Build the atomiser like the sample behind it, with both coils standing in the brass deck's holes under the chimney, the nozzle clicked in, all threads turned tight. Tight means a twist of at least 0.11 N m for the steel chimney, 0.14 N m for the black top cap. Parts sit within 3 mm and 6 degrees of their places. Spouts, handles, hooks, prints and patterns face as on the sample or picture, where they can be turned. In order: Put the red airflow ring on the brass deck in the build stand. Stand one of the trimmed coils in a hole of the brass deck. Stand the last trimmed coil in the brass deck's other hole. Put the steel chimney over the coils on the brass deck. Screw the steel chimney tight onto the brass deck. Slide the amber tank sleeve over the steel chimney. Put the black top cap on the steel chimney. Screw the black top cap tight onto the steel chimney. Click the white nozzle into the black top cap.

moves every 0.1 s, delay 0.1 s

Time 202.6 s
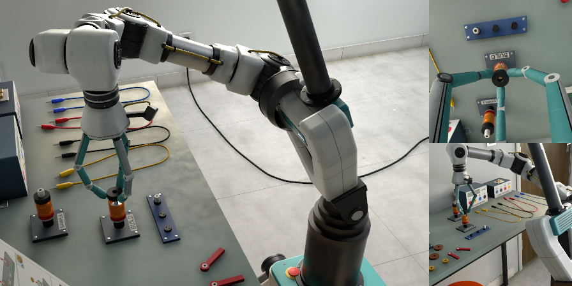C535 R452667447500600500468500405027t500480700i517509700m484510699e450621532

R501508499
R501507500t500507498m510494497
Ri490494496
hold
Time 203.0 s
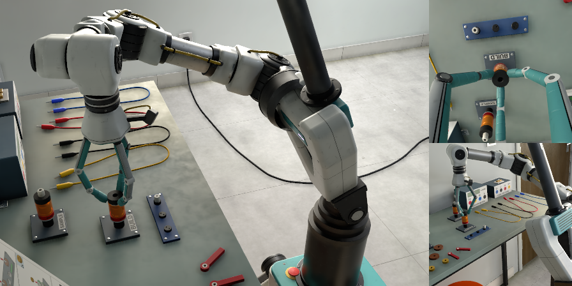C535 R452669446500600499469500405026t500481699i517510699m484510699e449623532

hold
R501501499500522500500t500509498i487492496m513492496
R501501499500544500500m514492495
R501501500500561500500t500510497i486492495
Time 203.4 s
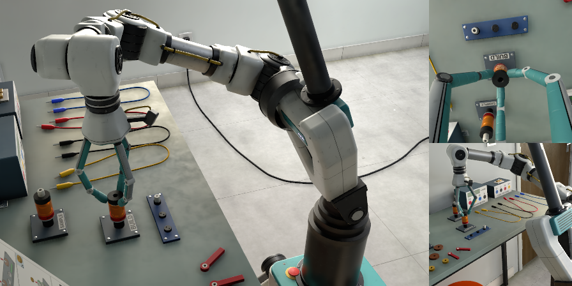C535 R452669446500600499465499406026t500481699i517509699m484510699e449623532

R501501500500567500500e503491502
R501501500500568500500
R501501499500569500500
R501501499500568500500e505488502
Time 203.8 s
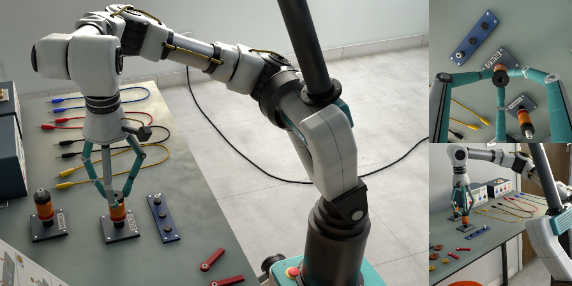C535 R452669447500600499411500454025t500481699i517509699m484510699e450619533

R501501500500569500500
R501500500500569500500
R501501500500569500500
R501500499500568500500i485494496m512491496e505489504
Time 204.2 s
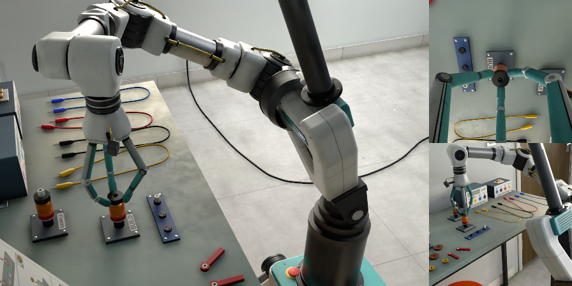C535 R452669447500600500402500522025t500481699i517509699m484510699e452615534

R501501499500568500500
R501500500500568500500
R501501500499569500500
R501500500499569500500e508486503
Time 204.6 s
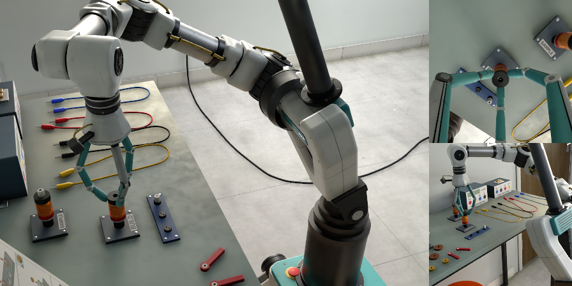C535 R452669446500600500456500590025t500481699i516510699m484510699e454611534

R501501500500569500500
R501500500500568500500
R501501499500568500500
R501501500500568500500e510486500
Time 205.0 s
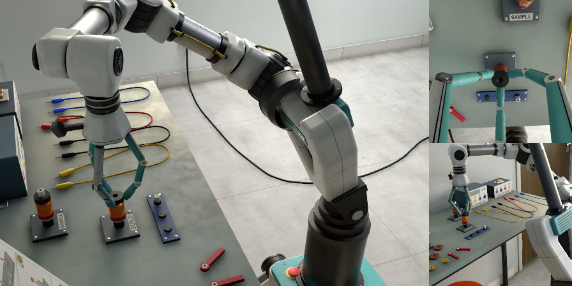C535 R452669446500600500534500594025t500481699i516510699m483509699e457605535

R501501499500569500500i487492496m514493495
R501500500500569500500
R501500499500569500500
R501500500500569500500e506492499
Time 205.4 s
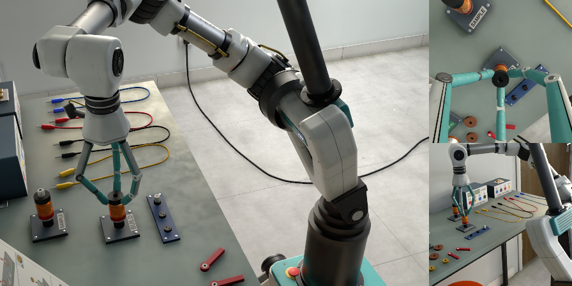C535 R452669446500600500591500542025t500481699i516509699m484510699e461600536

R501501500500568500500e503496499
R501501500500568500500e499501500
R501501500500568500500e497504499
R501500500500568500500e498503499
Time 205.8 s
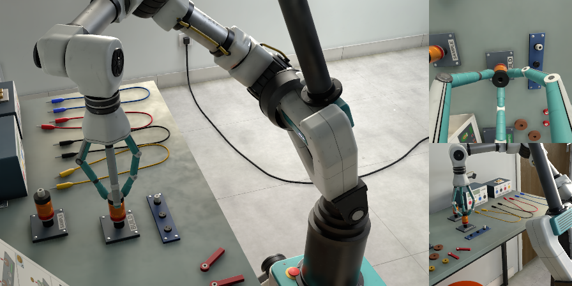C535 R452669446500600500593500464025t500481699i516509699m484510699e464597536

R501500500500565500500
R501500500500546500500
R501500500500525500500t500509498i486493495m513491495
hold
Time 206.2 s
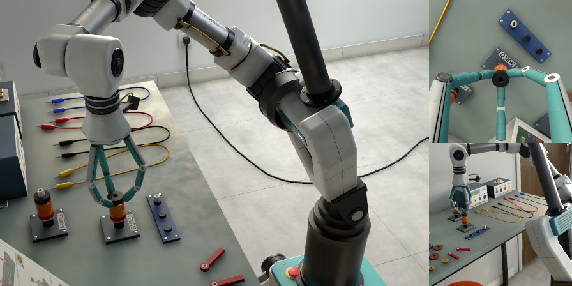C535 R452669447500600500545500411025t500481698i517510699m484511699e465596536

hold
hold
hold
Rt500505499i493496498m507495498
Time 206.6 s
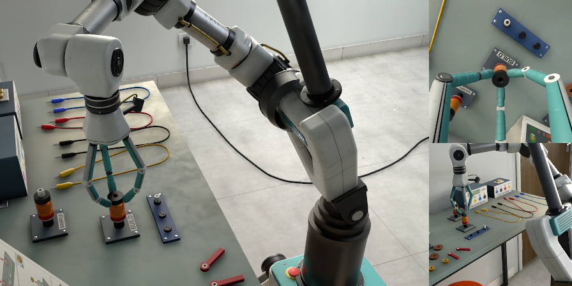C535 R452669446500600499538499407027t500480699i517510699m483510699e465596536

Rt500500499i500500501m500500501
Rt500499500i501500500m499501500
Rt500498500i501501500m499501500
Rt500498500i501501499m498501499
Rt500497500i502501500
R502499499t500498500i502501500m498501500
Ri502501500
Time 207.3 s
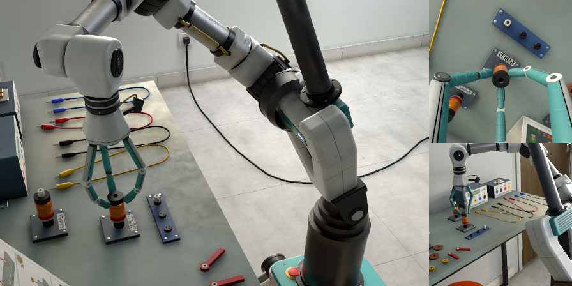C535 R452670447500600499538499408031t500478699i519511699m481512699e465596536

R502499499500495501500t500499500
R502500499500488501500t500499501m499500500
R502500500500473500500
R501500500501455500500m499500500
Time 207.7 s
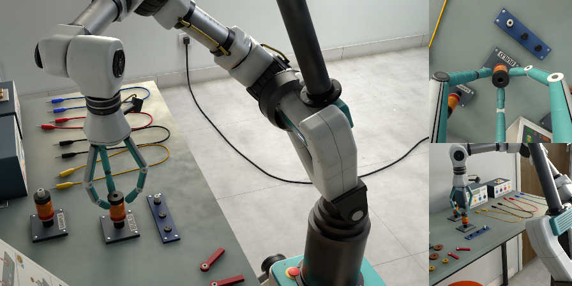C535 R452670447499600499543500410035t500476699i521512699m480512699e465596536

R501499499501440500500
R501499499500432500500t500499500
R502499499500429500500e485520499
R501499500500429500500
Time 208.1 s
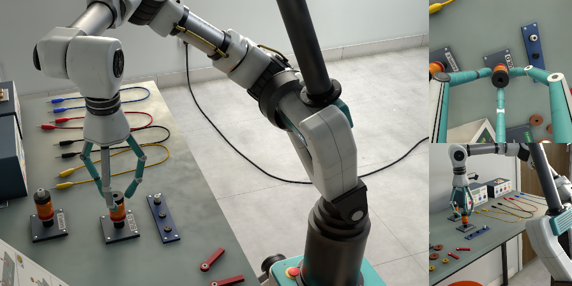C535 R452670447500600500592500460036t500475700i521512699m479512699e460601536

R501499499500429501500
R501500499500429501500
R501500499501429501500e490517496
R501499500501429500500
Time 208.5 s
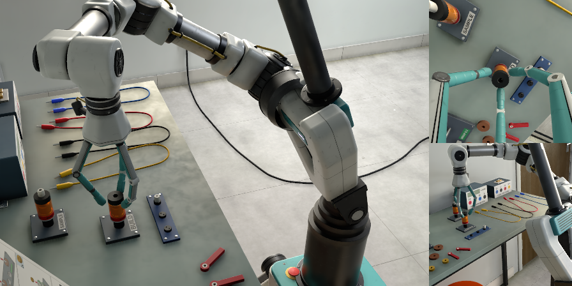C535 R452670446500600499591500541037t500475700i521512699m479512699e456607536

R502498500501429500500
R501499499500429500500e491515498
R502499500500429500500
R502499499500429500500
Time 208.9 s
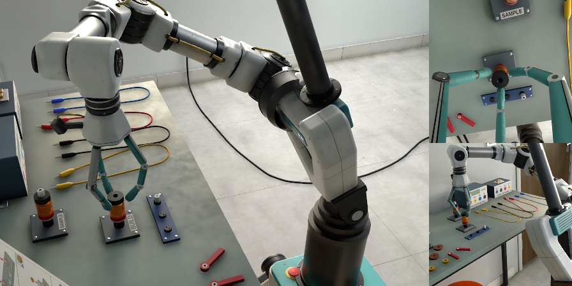C535 R452670447500600500530500595037t500475700i521512699m479512699e453612534

R502499499500429500500
R501500499500429500500
R501499500500429501500
R502499500500429501500e495511497
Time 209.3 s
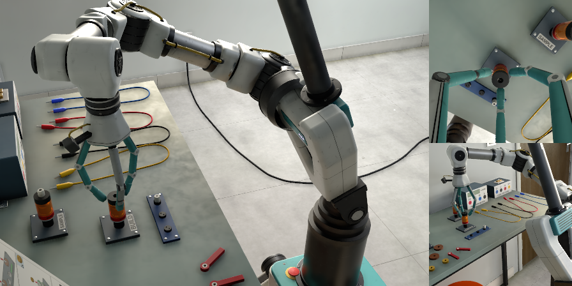C535 R452670447500600500450500586037t500475700i521512699m479512699e451617533

R501499500500429501500e498504499
R501499499501429500500e500501501
R501499499501429500500
R501499499501429500500e500501501
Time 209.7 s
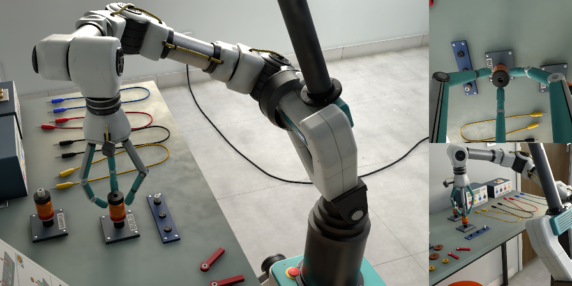C535 R452670447500600500402500521037t500475700i521512699m479512699e450619533

R501500499500429500500e499502501
R502498500500429500500
R502498500500429500500
R501500499501429500500e496511497
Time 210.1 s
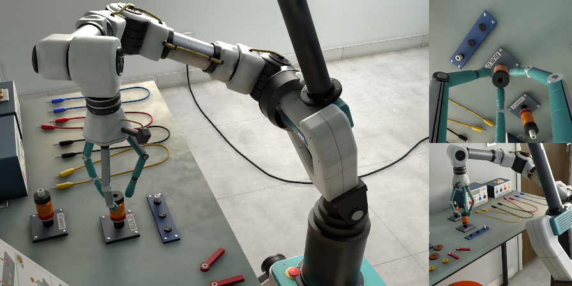C535 R452670447500600500419500441037t500475700i521512699m479512699e450619533

R501499499500441500500
R502499500500463501500
hold
hold
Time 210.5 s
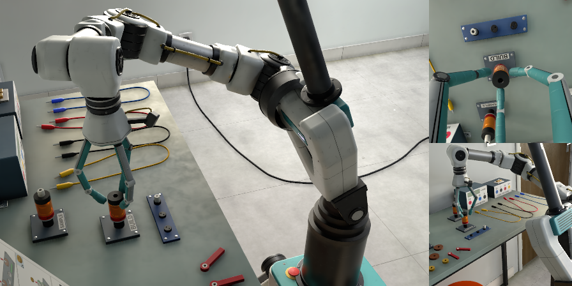C535 R452670447500600499468499405037t500475700i521512699m479512699e449622532

Rt500506500i496498500m504498500
hold
Rt500506500i496498500m504498500
Rt500506500i500499500m499500500
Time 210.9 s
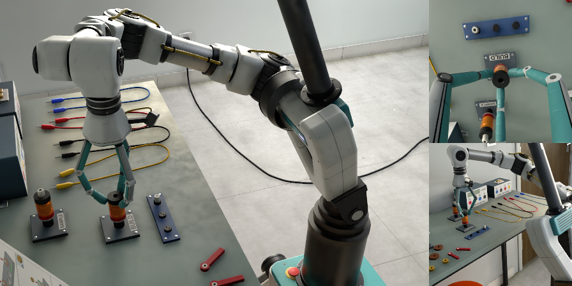C535 R452670447500600499470499405029t500481700i519511700m482511700e449622532

Rt500504499i495497499m504497499
Rt500508497i490494497m510494497
Rt500511496i485491495m515491495
Rt500511496
R501499499500512500500i486492495m513492495
R501498499500533500500
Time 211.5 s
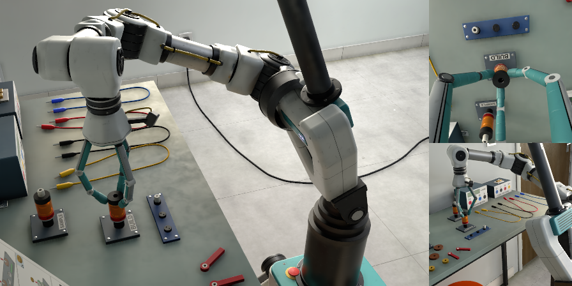C535 R452670447500600499470499405026t500482699i517510699m483510699e449622532

R501498499500553500500i486493495
R502498499500563500500
R501499499500567500500e504490502
R501498499500567500500
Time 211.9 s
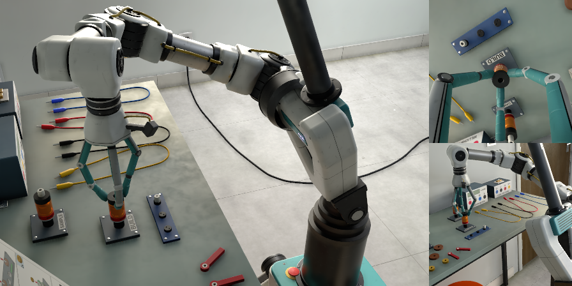C535 R452670447500600500428499431026t500481699i517510699m483510699e450620533

R501498499499568500500
R501498500499568500500e504490504
R501498500499568500500
R501498500500568500500e506488503
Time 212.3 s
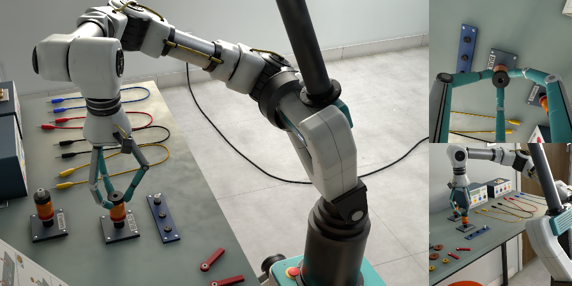C535 R452670446500600500400500503026t500481699i517510699m483509699e451616534

R501499500500568500500
R501498500500568500500
R501498500500568500500m513494496e507487504
R501498500499568500500
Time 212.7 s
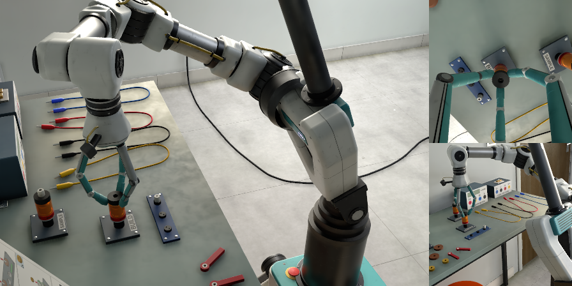C535 R452670446500600500432500574026t500481699i517510699m483509699e454612534

R501498500499568500500
R501498500500567500500e509486502
R501498500500567500500
R502498500500568500500
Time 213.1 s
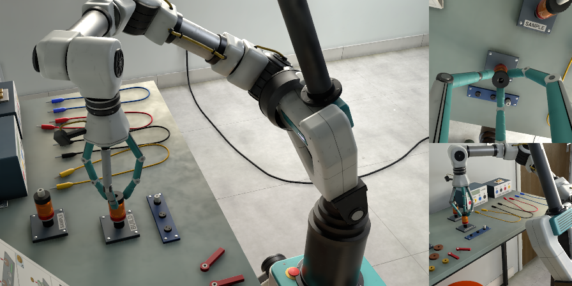C535 R452670446500600499505501600026t500481699i517510699m483510699e457607536

R502498500500568500500
R502498500500568500500e511485499
R502498500500568500500
R502498500500568500500
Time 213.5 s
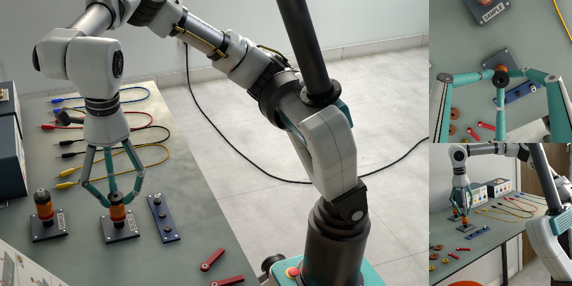C535 R452670446500600500575500566026t500481699i517510699m483510699e460601536

R502498500500567500500e505494499
R502498500500567500500e501499498
R502498500500567500500e499502499
R502498500500568500500e497504499
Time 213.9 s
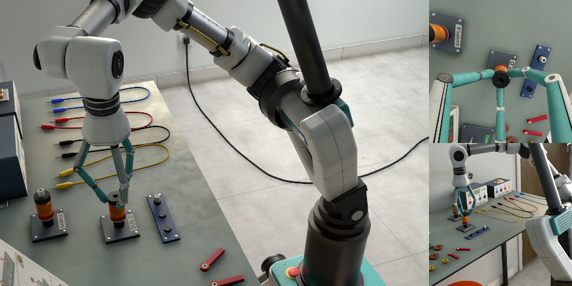C535 R452670446500600500600500493026t500481699i517510699m483510699e463597536

R502498500500568500500
R502498500500568500500
R502498499500556500500t500510497i487492495m514494495
R502498499500535500500
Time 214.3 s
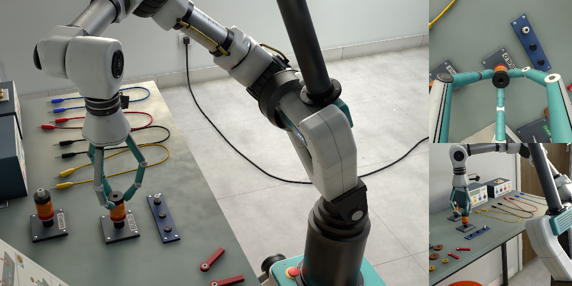C535 R452670447500600500564500424026t500482699i517510699m483510699e464596536

hold
hold
hold
hold
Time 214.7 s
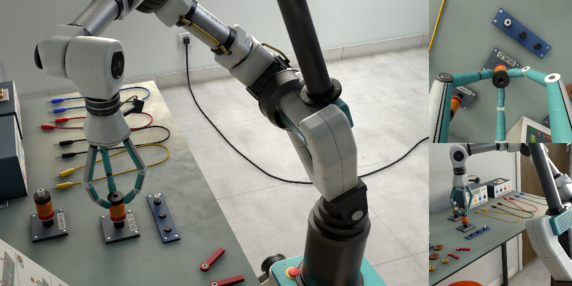C535 R452670447500600500538500408026t500481699i517510699m483510699e466594536

Rt500505499i493496498m507497498
Rt500501500i500500501m500500501
Rt500499500i501500500m499501500
Rt500499500i501501500m499501500
Rt500498499i502501499m499501499
Rt500498500i502502500m498501500
Rt500498500i502501500m498501500
Rt500498500
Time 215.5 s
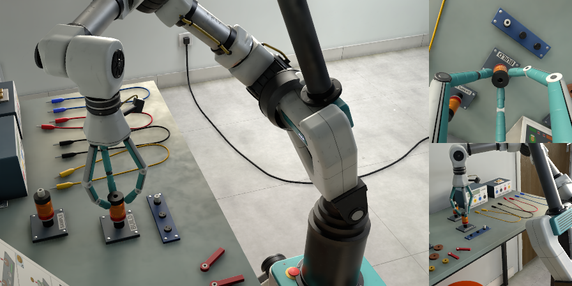C535 R452670446500600500538500408032t500478699i520511699m481512699e466594535

R501499500500496500500t500498500
R501500500500488500500m499500500
R501500500500473500500i501501500
R502500499500454500500
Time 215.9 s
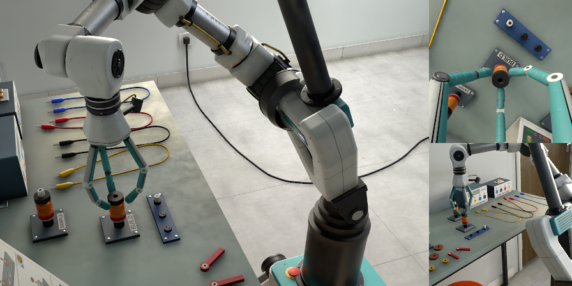C535 R452670447500600500546500411036t500476699i521512699m479512699e466595536

R501499499500440501500
R502499500500432501500
R501499500500430501500
R502499500501429500500
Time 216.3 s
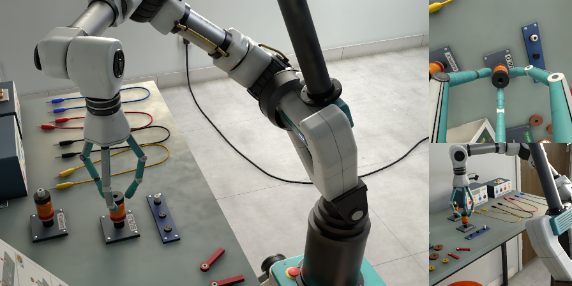C535 R452670447500600499592500460037t500476699i521513699m479512699e461600536

R501499499501429500500e488518497
R502499499501429500500
R501498499500429501500
R501498499500429501500
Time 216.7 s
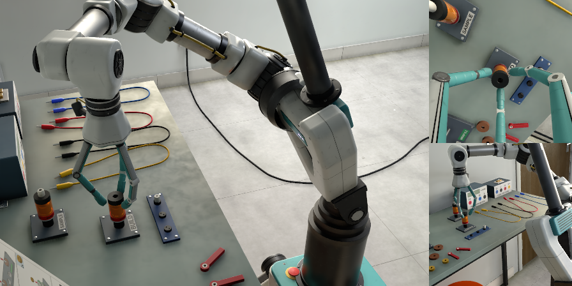C535 R452670447500600500595500532037t500476699i521513699m479512699e457606536

R501499499500429500500
R502499500501429500500e490517497
R501499500500429500500
R502498500500429501500
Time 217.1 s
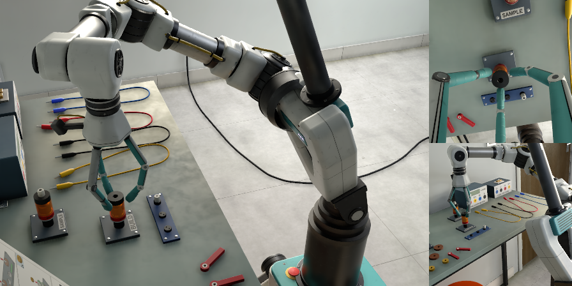C535 R452670447500600500530500595037t500476699i521513699m479512699e454612535

R501499499500429500500
R501500499501429500500e494514497
R501499499501429500500
R502499500500429501500
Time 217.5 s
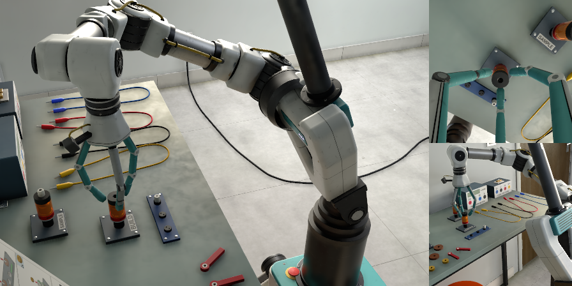C535 R452670447500600500450500586037t500476699i521513699m479512699e451617534

R502499499500429500500
R501499500500429500500e498504500
R501499499500429500500
R501498499500429501500e499502499
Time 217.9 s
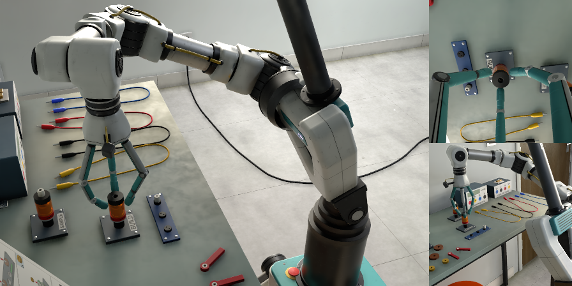C535 R452670447500600500405500531037t500476699i521513699m479512699e450620533

R502499500500429501500e499502500
R501500499501429500500e500501500
R502499500501429500500
R501499499501429500500
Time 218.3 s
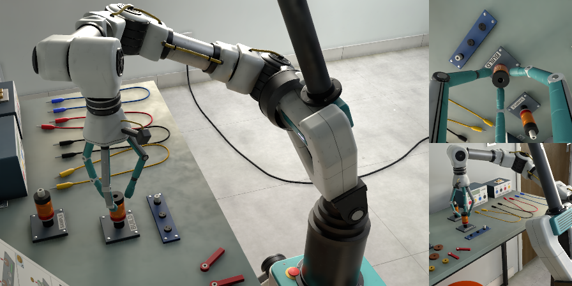C535 R452670447500600500419500441037t500476699i521513699m479512699e450619533

R501500499500441500500e496510498
R502498499500464500500
R502498500500484500500
hold
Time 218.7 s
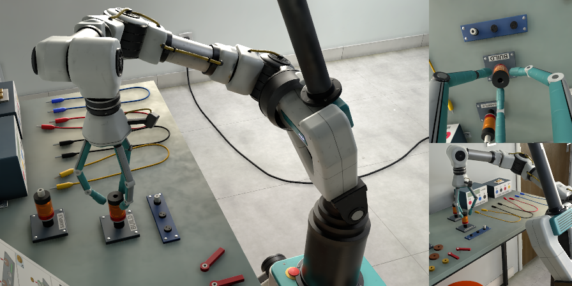C535 R452670447500600500466500406037t500476699i521513699m479512699e449622532

Rt500505500i496497500m504498500
hold
Rt500505500i496497500m504498500
Rt500501500i496498500m504497500
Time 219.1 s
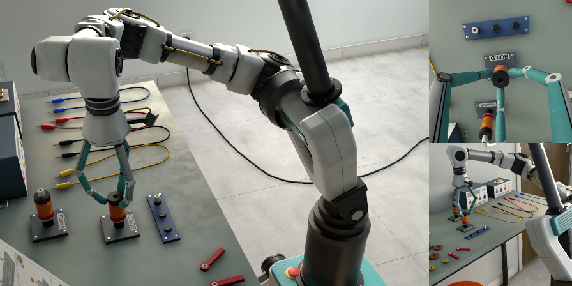C535 R452670447500600500470500405029t500480700i518510700m482511700e449622532

Rt500503499i496498499m504497499
Rt500507498i490495497m509495497
Rt500512496i486492494m514492494
hold
R502499500500512501500t500510497i487492495m513493495
R502499499500533501500
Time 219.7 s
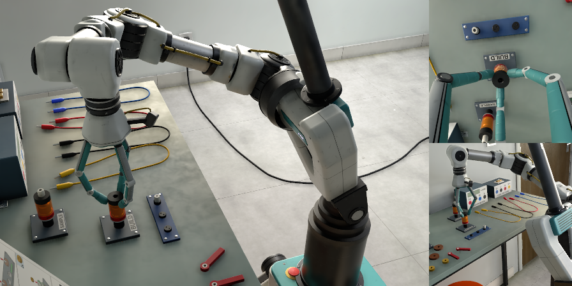C535 R452670447500600500469500405026t500481699i517510699m483510699e449622532

R502499499500553500500
R501499499500563500500e504490503
R501499500500566500500
R501498500500567500500
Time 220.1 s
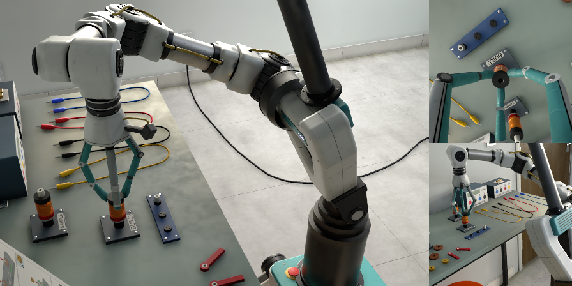C535 R452670447500600500422500438026t500481699i517509699m484510699e450620533

R501498500499568500500
R501499499499568500500
R501499500499568500500
R501499499500568500500i485494495m511491496e507486503
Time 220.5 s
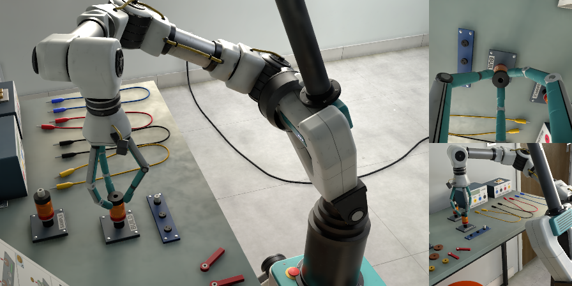C535 R452670447500600500401500513026t500481699i518509699m484510699e452616534

R501499500500568500500
R502498500500568500500
R502499500500568500500
R501498500500568500500e508487501
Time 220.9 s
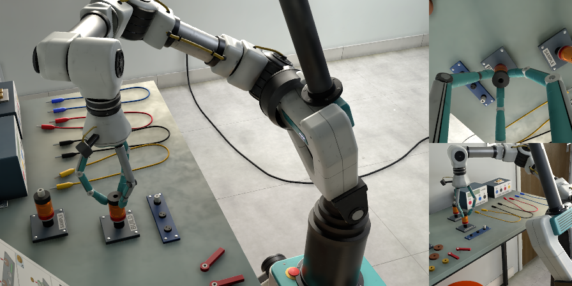C535 R452670446500600500440500580026t500481699i517510699m483509699e454611535

R502498500500568500500
R502498500500568500500
R502499500500567500500e509487501
R502499500500567500500
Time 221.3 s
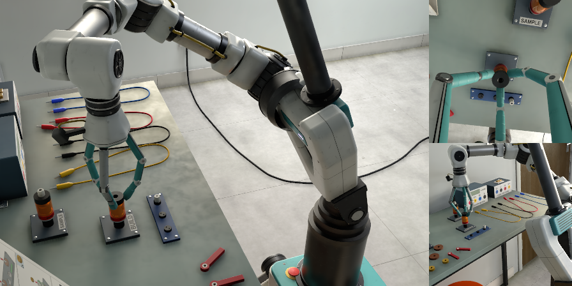C535 R452670446500600500515500599026t500481699i517510699m483509699e457606536

R502498500500568500500i487493496m512493496
R502498500500568500500e512484499
R502498500500568500500
R502498500500567500500e507491498
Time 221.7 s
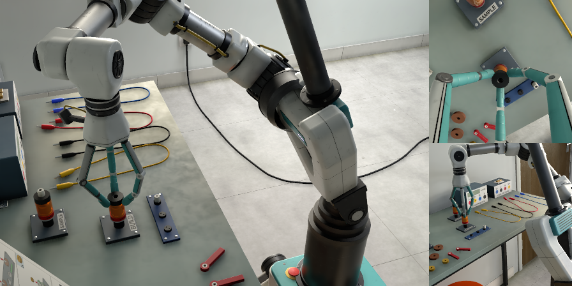C535 R452670447500600500575500566026t500481699i517509699m483509699e461600536

R502499500500568500500e501499499
R501499500500568500500e498503499
R502498500500568500500e499502499
R502498500500567500500e498503498
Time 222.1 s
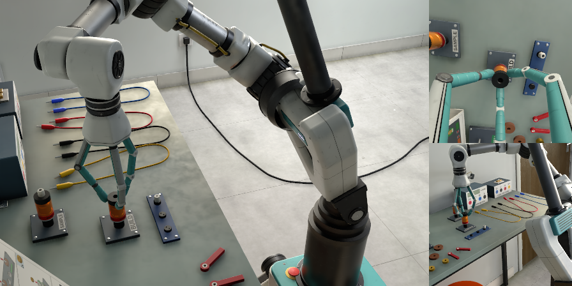C535 R452670447500600500598500482026t500481699i517509699m483509699e463597536

R502498499500567500500e497504499
R502498500500568500500
R501498500500556500500
R502498500500535500500
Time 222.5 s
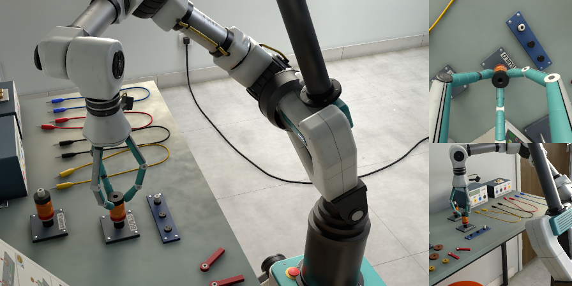C535 R452670447500600500557500418026t500481699i517509699m483510699e464597536

hold
Rm514492495
hold
hold
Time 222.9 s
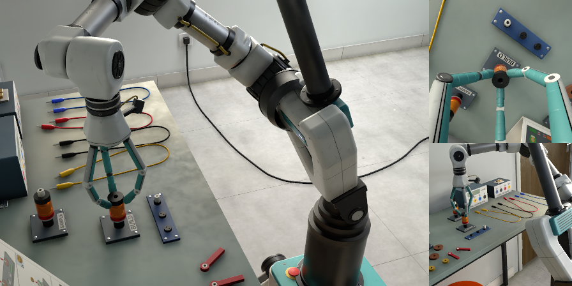C535 R452670447500600500538500408026t500481699i517510699m483510699e465596536

Rt500505499i494496498m507496498
Rt500501500i499500500m500500501
Rt500499500i501501500m499500500
R501499499t500498500i501501500m499501500
Rt500498500i502501500m499501499
Rt500497500i503501500m498501499
Ri503501500
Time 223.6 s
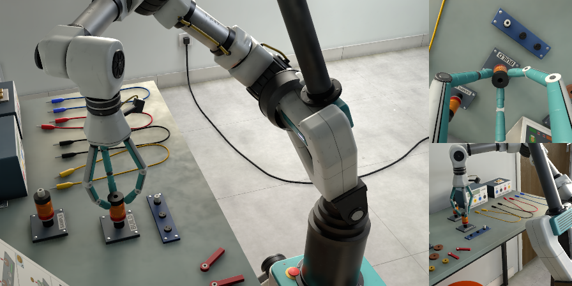C535 R452670447500600500539500408031t500479699i518511699m480511700e465596536

Rt500498500i502501500
R501499500500496500500
R501499500500488500500t500499500
R501500500500473500500
